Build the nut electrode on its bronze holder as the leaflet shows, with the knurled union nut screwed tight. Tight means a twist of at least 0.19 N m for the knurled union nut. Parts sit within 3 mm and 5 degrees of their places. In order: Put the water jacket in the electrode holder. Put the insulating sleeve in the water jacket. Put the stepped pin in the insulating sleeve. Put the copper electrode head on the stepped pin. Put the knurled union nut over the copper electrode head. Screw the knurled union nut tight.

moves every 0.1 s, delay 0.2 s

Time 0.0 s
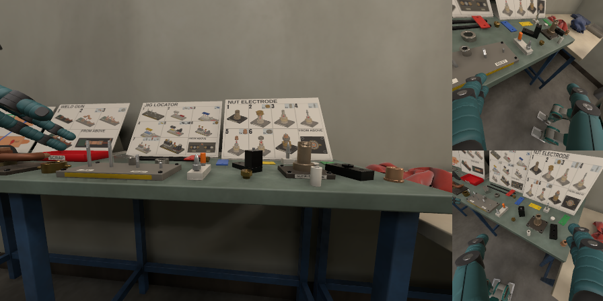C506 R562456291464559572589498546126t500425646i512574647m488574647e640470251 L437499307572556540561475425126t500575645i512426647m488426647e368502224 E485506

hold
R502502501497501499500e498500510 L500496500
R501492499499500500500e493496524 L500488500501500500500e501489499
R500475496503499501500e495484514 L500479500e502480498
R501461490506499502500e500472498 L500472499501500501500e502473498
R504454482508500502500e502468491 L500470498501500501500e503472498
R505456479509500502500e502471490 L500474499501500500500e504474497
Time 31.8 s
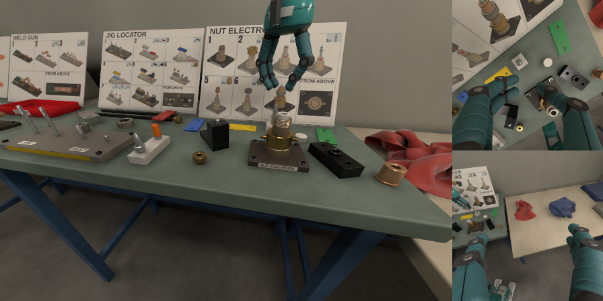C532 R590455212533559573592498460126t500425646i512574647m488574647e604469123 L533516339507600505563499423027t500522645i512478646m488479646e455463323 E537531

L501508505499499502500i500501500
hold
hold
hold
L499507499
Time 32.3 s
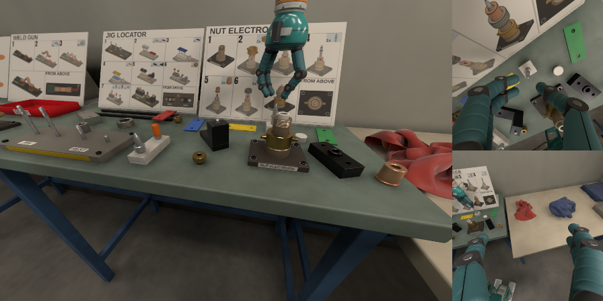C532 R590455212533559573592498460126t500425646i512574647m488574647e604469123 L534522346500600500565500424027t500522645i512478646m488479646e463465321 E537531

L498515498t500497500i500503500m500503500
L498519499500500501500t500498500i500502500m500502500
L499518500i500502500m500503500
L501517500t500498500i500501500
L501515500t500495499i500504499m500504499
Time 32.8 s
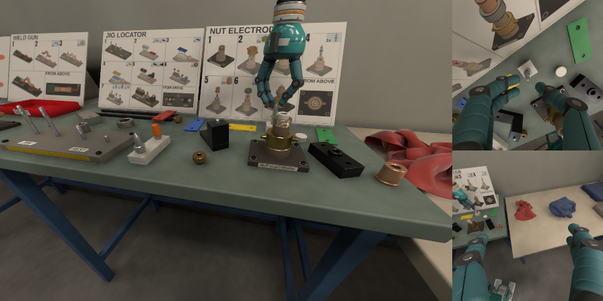C532 R590455212533559573592498460126t500425646i512574647m488574647e604469123 L533528345500600500565500424023t500520645i512481646m488480646e463469321 E537531

L500509500t500499500i500501500m500501500
Lt500497499i500503499m500503499
Lt500502501i500499501m500499501
Lt500497501i500503501m500504501
Li500503501
Lt500496500i500505500m500505500
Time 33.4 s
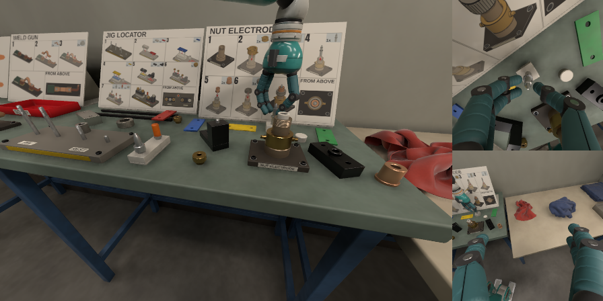C532 R590455212533559573592498460126t500425646i512574647m488574647e604469123 L533533345500600500565500424017t500517645i512483646m488483646e463471321 E537531

Lt500495500i500506500m500506500
Lt500495500i500505500m500506500
Lt500495500i500505500m500506500
Lt500499500i500501500m500506500
Lt500498499i500503499m500502499
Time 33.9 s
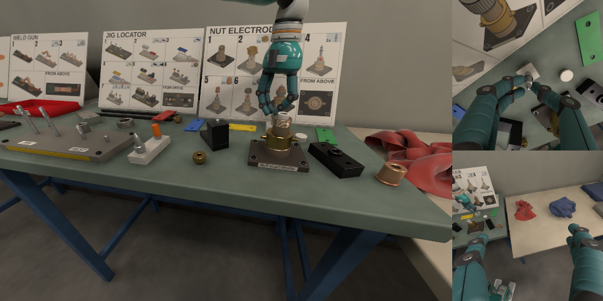C532 R590455212533559573592498460126t500425646i512574647m488574647e604469123 L533533345500600500565500424006t500512646i512488647m488490647e463471321 E537531

Lt500495497i500506497m500503498
hold
Lt500494498i500507498m500502499
hold
hold
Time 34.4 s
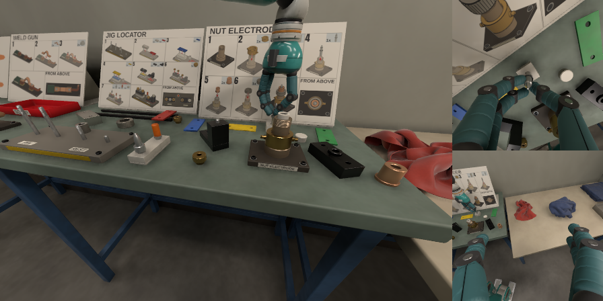C532 R590455212533559573592498460126t500425646i512574647m488574647e604469123 L533533345500600500565500424001t500510645i512489647m488495646e463471321 E537531

L500492500i500507497
L500484500
L500475499
L499470497501500500500
L499462494
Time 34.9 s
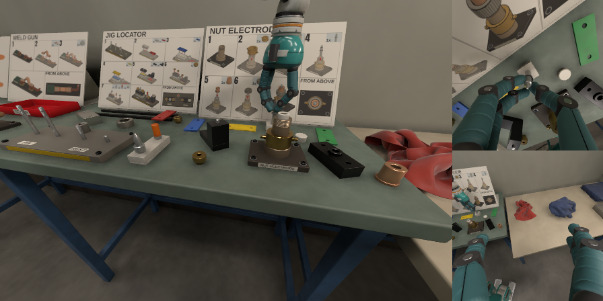C532 R590455212533559573592498460126t500425646i512574647m488574647e604469123 L533529345500600500565500424000t500510645i512489647m488496645e463469321 E537531

L498458489
L496462479501500501500
L493473467
L491487459501500500500
L491498455501500500500
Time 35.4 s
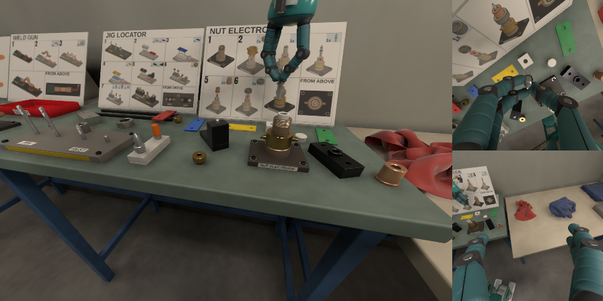C532 R590455212533559573592498460126t500425646i512574647m488574647e604469123 L532510340499600502565502424000t500510645i512489647m488496645e460459321 E537531

L491504455
L492504459500500501500
L494503468
L496502478
L498501489
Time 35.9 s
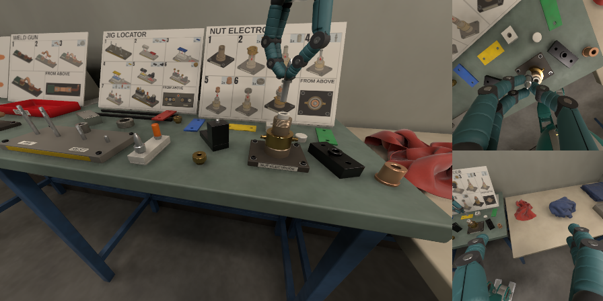C532 R590455212533559573592498460126t500425646i512574647m488574647e604469123 L527508315499600505565504424000t500510645i512489647m488496645e454457322 E537531

hold
hold
hold
L500501500
L500504501501500499500
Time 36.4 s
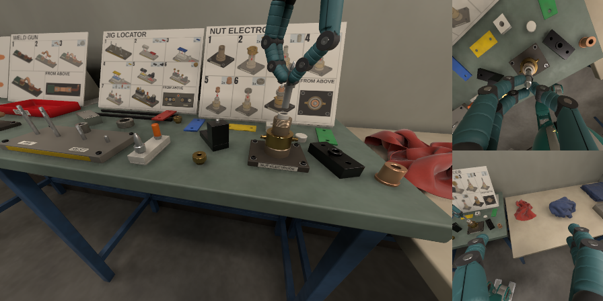C532 R590455212533559573592498460126t500425646i512574647m488574647e604469123 L526508311499600504565504424000t500510645i512489647m488496645e454457322 E537531

L500505501e497499500
L499505500501500499500
L500504500
L500506500
L500506500
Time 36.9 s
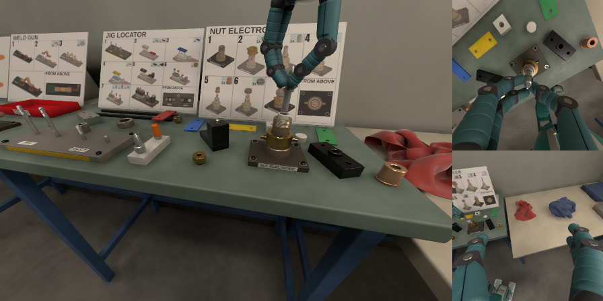C532 R590455212533559573592498460126t500425646i512574647m488574647e604469123 L526510311500600505565504424000t500510645i512489647m488496645e453457322 E537531

L500505500
L500505500
L500505500
L500505500
L500505500
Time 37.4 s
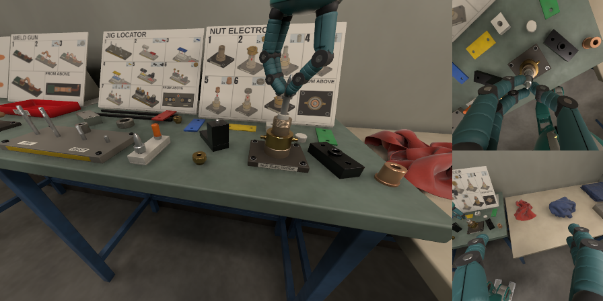C532 R590455212533559573592498460126t500425646i512574647m488574647e604469123 L526514311500600505565504424000t500510645i512489647m488496645e453459322 E537531

L500505500
L500505500
L500505500
L500505500
L500505500
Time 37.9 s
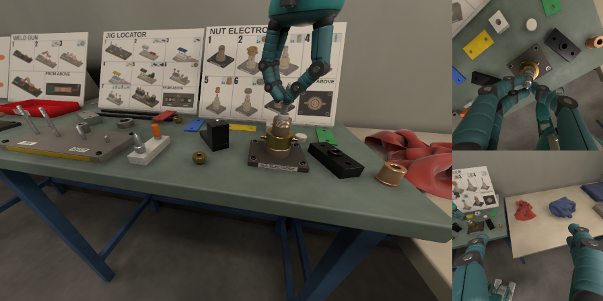C532 R590455212533559573592498460126t500425646i512574647m488574647e604469123 L526516311500600505565504424000t500510645i512489647m488496645e453461323 E537531

L500505500
L500505500
L500505500
L500504500
hold
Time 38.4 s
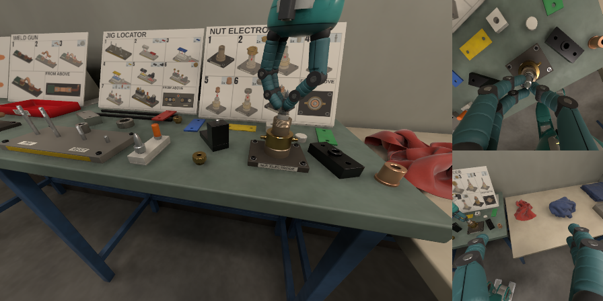C532 R590455212533559573592498460126t500425646i512574647m488574647e604469123 L526519311500600505565504424000t500510645i512489647m488496645e453462323 E537531

hold
L500501500t500498500i500504499
L500500500t500501500i500501500
Lt500502500i500499500m500498500
L500500500t500503500i500497500m500497500
L500499500t500504500i500496500m500495500
L500497500t500499500i500500499m500499500
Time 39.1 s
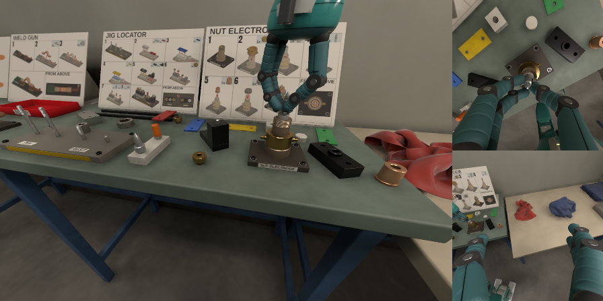C532 R590455212533559573592498460126t500425646i512574647m488574647e604469123 L526520311500600505565504424003t500512645i512488647m488495645e453462323 E537531

L500489500t500507500i500493500m500490501
L500480500t500515500i500486499m500481501
L504473498500502499500t500516500i500485500m500480501
L509473496500505497500i500490500
L511482495500509495500t500505500
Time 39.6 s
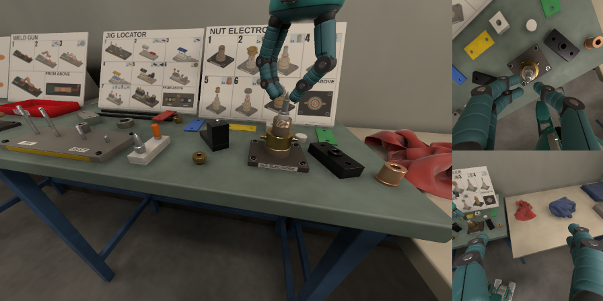C532 R589455212533559573592498460126t500425646i512574647m488574647e604469123 L527512311501600505564504424030t500525646i512476647m488479646e453458322 E537531

L510493495500513493500m500497500
L511500495501514492500
L513503494502514492500
L515505493502515492500
L516504493503515492500
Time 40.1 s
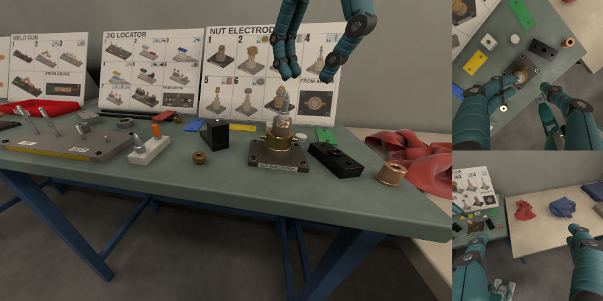C532 R589455212533559573592498460126t500425646i512574647m488574647e604469123 L533507308513599505548498412041t500529646i512472647m488472646e453458322 E537531

L515504493503515492500
L515505493503514492500
L516505493504514493500
L518505492504515494500
L525507489502515497500
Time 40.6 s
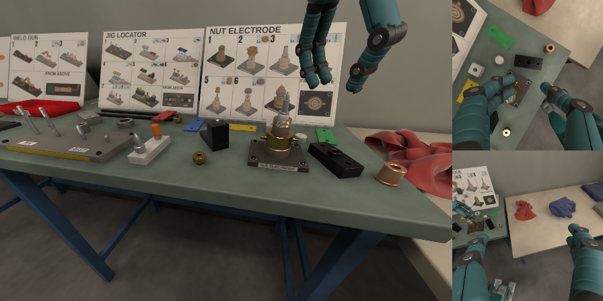C532 R590455212533559573592498460126t500425646i512574647m488574647e604469123 L541510304529596505522498402041t500529646i512472647m488472646e453462323 E537531

L531509487500516500500
L532511487500517501500
L529514488500517500500
L524520490500516500500
L519525492500516500500
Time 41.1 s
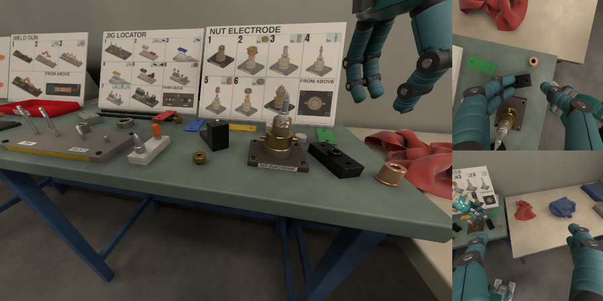C532 R590455212533559573591498460126t500425646i512574647m488574647e603469123 L558515297532595496488500401041t500529646i512472647m488472646e467467320 E537531

L514529495500516500500
L510531497500515499500
L506527498500512499500
L504518499500508499500
L502508499
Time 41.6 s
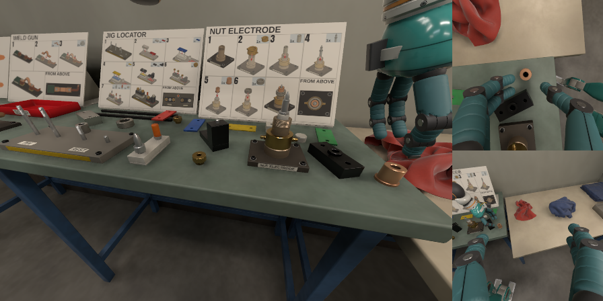C532 R590455212533559573592498460126t500425646i512574647m488574647e604469123 L565529294530595487462499407041t500529646i512472647m488472646e474475317 E537531

L500502499500501500500
hold
hold
L502507501
L505514502t500497500i500503500m500503500
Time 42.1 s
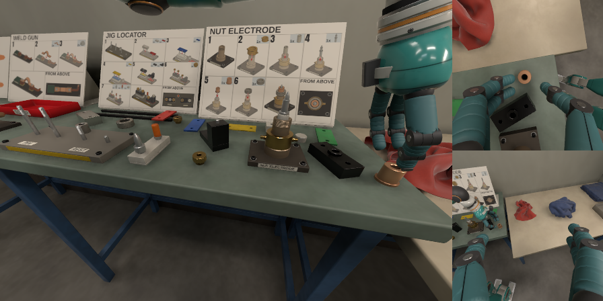C532 R590455212533559573592498460126t500425646i512574647m488574647e604469123 L565532294529595486457500410041t500529646i512472647m488472646e475478316 E537531

L506517501t500496499i500503499m500502500
L505516499t500497500i500503500m500503500
L504514498t500496499i500503499m500502500
L504512498t500501500i500500501m500499500
L503507499t500501500i500500501m500501500
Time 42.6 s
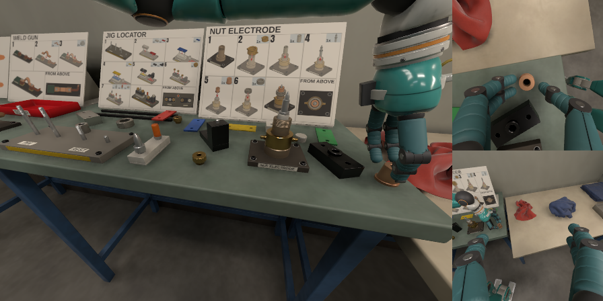C532 R590455212533559573592498460126t500425646i512574647m488574647e604469123 L568540294529595486457499410034t500526645i512475646m488474646e477482315 E537531

Li500499500
L500500500m500501500
Lt500497500i500506499m500503500
Lt500496500i500505500m500504500
Lt500496500m500504500
Lt500496500i500505500m500504500
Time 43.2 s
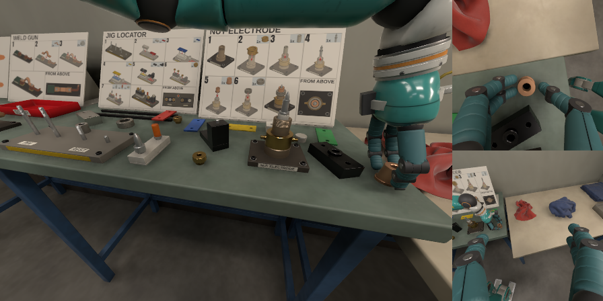C532 R590455212533559573592498460126t500425646i512574647m488574647e604469123 L569542293529595486457500410030t500524645i512478646m488477646e478483314 E537531

Lt500496500i500505500m500504500
Lt500496500i500505500m500504500
Lt500496500i500505500m500504500
Lt500501500i500500499m500504500
Lt500499500i500502499m500501500
Lt500495498i500505498m500503499
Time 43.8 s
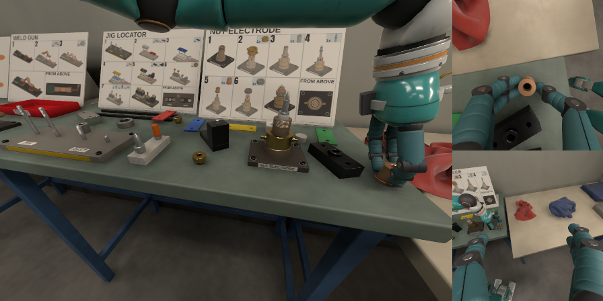C532 R590455212533559573592498460126t500425646i512574647m488574647e604469123 L569542293529595486457500410021t500520645i512482647m488482646e478483314 E537531

Lt500490497i500508498m500505498
Lt500491497i500506498m500504498
Li500506498
Lm500504498
hold
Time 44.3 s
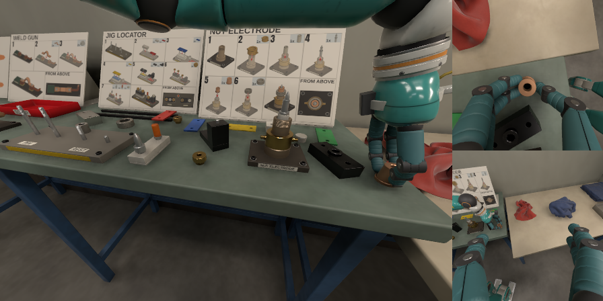C532 R590455212533559573592498460126t500425646i512574647m488574647e604469123 L569542293529595486457500410019t500519645i512483646m488483646e478483314 E537531

Li500507498
Lm500505499
L500498500t500492497
L500491500
L500480501500499500500t500491497m500506498
L499467501500494501500i500508498
L497456501500489501500t500491497m500507498
L496451501500486502500t500490497i500509497
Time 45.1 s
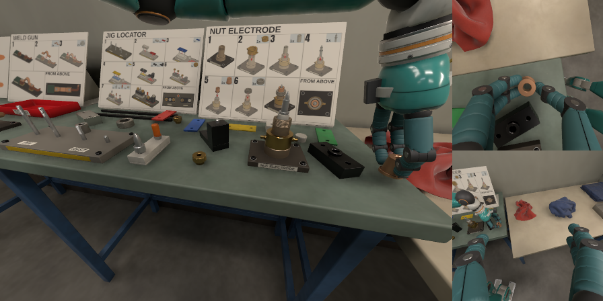C532 R590455212533559573592498460126t500425646i512574647m488574647e604469123 L569536294529595486459500409019t500519645i512483647m488483646e478481315 E537531

L494450502500484502500
L489454503500484502500
L483460507500484501500t500490496
L474473511500484501500
L466485514500484501500e469485510
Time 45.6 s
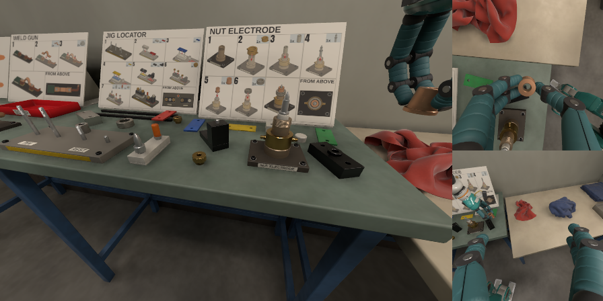C532 R590455212533559573592498460126t500425646i512574647m488574647e603469123 L563509296529595496489499401018t500518645i512483647m488483646e474464317 E537531

L460494517500484500500
L456498519500484500500
L454501520500485500500
L456501520500485500500
L462501517500486500500
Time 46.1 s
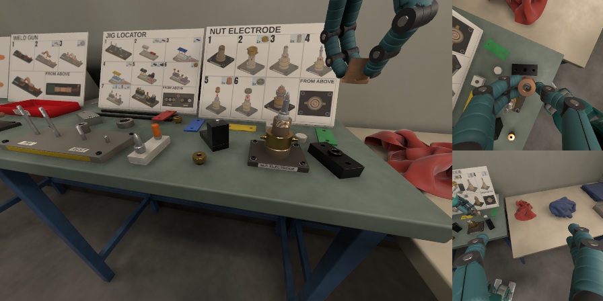C532 R590455212533559573592498460126t500425646i512574647m488574647e604469123 L541505306529595505519500402018t500518645i512483647m488483646e453459322 E537531

L470502513500489500500
L481505508500494500500
L491508504
L497505501
L499502500
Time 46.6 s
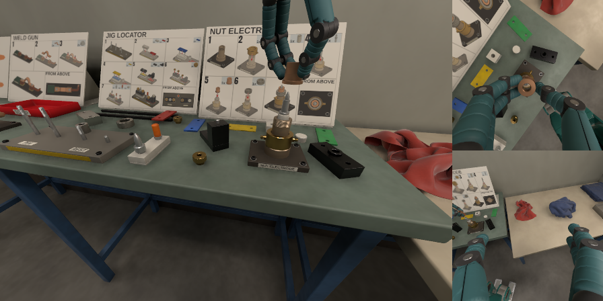C532 R590455212533559573592498460126t500425646i512574647m488574647e604469123 L528507312529595510535500406018t500518645i512483647m488483646e439459323 E537531

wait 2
L500501500
L500503500
L500505499
L500505499500499500500
L500505500
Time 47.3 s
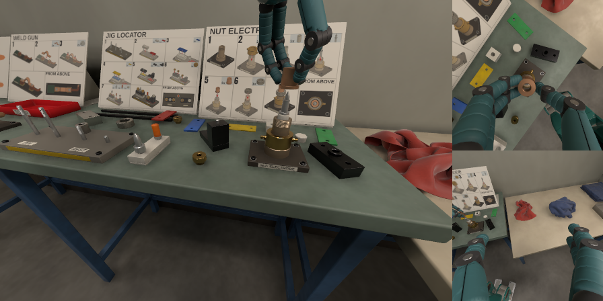C532 R590455212533559573592498460126t500425646i512574647m488574647e604469123 L527509312528595510535500406018t500518645i512483647m488483646e438460323 E537531

L500505500
L500505500
L500505500
L500505500
L500505500
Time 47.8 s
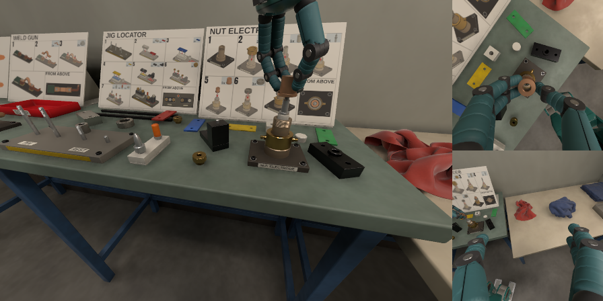C532 R590455212533559573592498460126t500425646i512574647m488574647e604469123 L527512312528595510536500407018t500518645i512483647m488483646e438462323 E537531

L500505500
L500505500
L500504500
L500504500
L500505500
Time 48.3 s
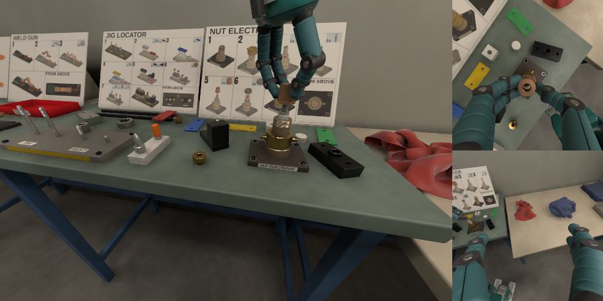C532 R590455212533559573592498460126t500425646i512574647m488574647e604469123 L527514312528595510536500407018t500518645i512483647m488483646e438463323 E537531

L500505500
L500505500
L500505500
L500505500
L500505500
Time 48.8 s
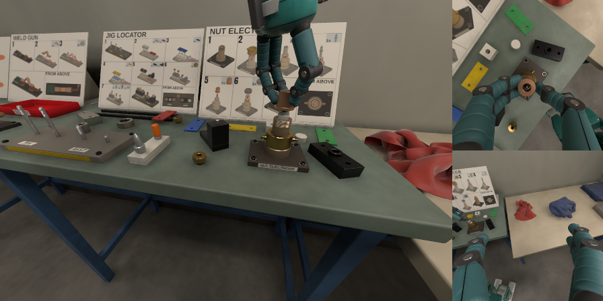C532 R590455212533559573592498460126t500425646i512574647m488574647e604469123 L527517312528595510536500407018t500518645i512483647m488483646e438464323 E537531

L500505500
L500505500
L500505500
L499505500
L499504499
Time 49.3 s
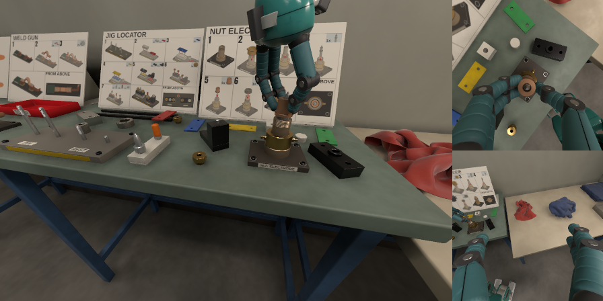C532 R590455212533559573592498460126t500425646i512574647m488574647e604469123 L527520312528595510536499407018t500518645i512483647m488483646e438466323 E537531

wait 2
L500501500t500495499i500504499m500504499
Lt500501500i500501500m500501500
L500500500t500502500i500499500m500498500
L500498500t500500499m500499500
L500490500t500501500i500499500m500498500
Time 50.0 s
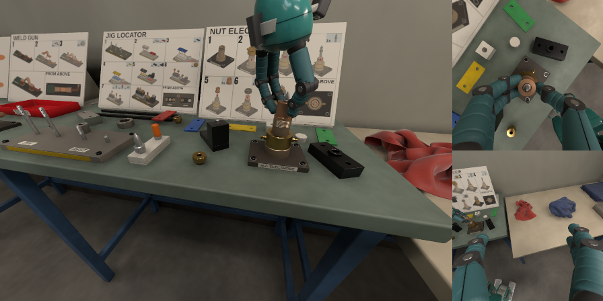C532 R590455212533559573592498460126t500425646i512574647m488574647e604469123 L527521312528595511536500407020t500520645i512483647m488482647e438466324 E537531

L499479500t500502500i500497500m500497500
L492468503500499500500t500512500i500487499m500489500
L483465507500498500500t500519500i500481499m500482500e482478496
L469479513500495500500t500516500
L457495518500491499500t500509500i500490500
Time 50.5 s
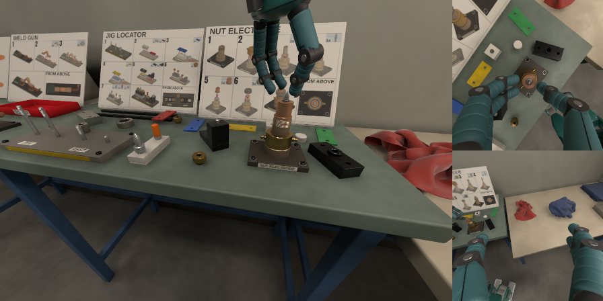C532 R590455212533559573592498460126t500425646i512574647m488574647e603469123 L525511313528595511537500407034t500526645i512475647m488476647e436462323 E537531

L451504520500490499500
L451504521501491499500
L452504521501491500500
L452505520501491500500
L452505521501491499500
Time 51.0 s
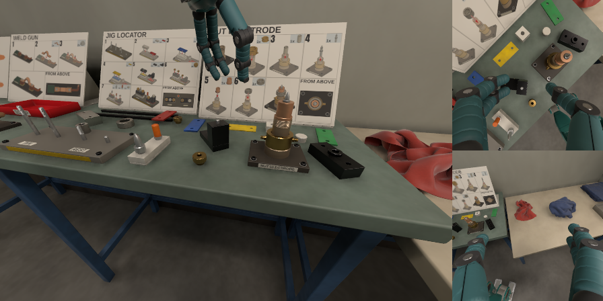C532 R590455212533559573592498460126t500425646i512574647m488574647e604469123 L501509323528595516551500414059t500539645i512462647m488463647e412456317 E537531

L451505521500491499500
L451504521498491501500
L451504521497492503500
L452505521495493504500
L452505522494494504500
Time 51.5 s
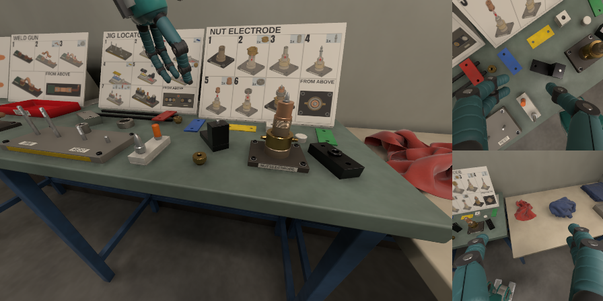C532 R590455212533559573592498460126t500425646i512574647m488574647e604469123 L474511335525595520565499424059t500539645i512462647m488463647e390449301 E537531

L452504522494494504500
L452504521494493505500
L452505521495493505500
L453509521494493506500
L456517520494493506500
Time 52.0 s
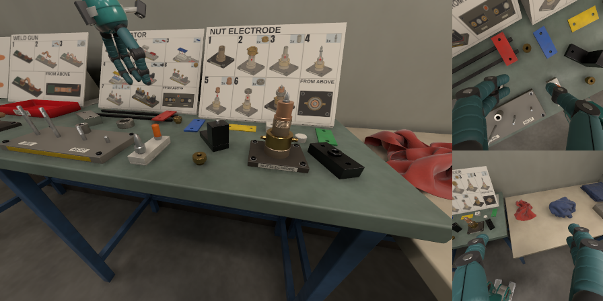C532 R590455212533559573592498460126t500425646i512574647m488574647e604469123 L447514346515598512574496433059t500539645i512462647m488463647e383444291 E537531

L462527517494492506500
L472537513495492506500
L481542509496493506500
L490535505497495505500
L496525502498497503500
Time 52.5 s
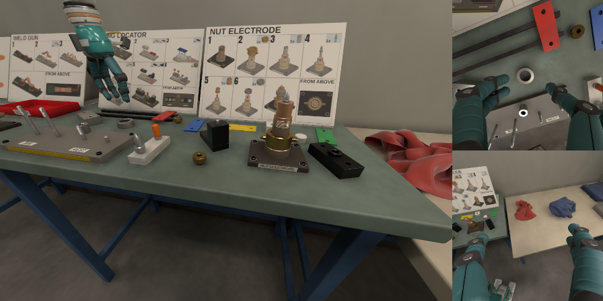C532 R590455212533559573592498460126t500425646i512574647m488574647e604469123 L426530355503600501584498445059t500539645i512462647m488463647e385449296 E537531

L499512501
L499504500
L500500500
hold
hold
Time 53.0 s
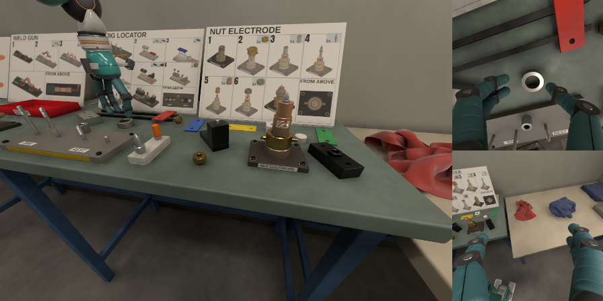C532 R590455212533559573592498460126t500425646i512574647m488574647e603469123 L425537356500600499585499448059t500539645i512462647m488463647e386452298 E537531

hold
L504506496t500498500i500501500m500501500
L507512493t500493499i500506499m500506499
L505516494500500501500t500497500i500502500m500502500
L502515497t500492499i500507499m500507499
L501509499t500501501i500500501m500500501
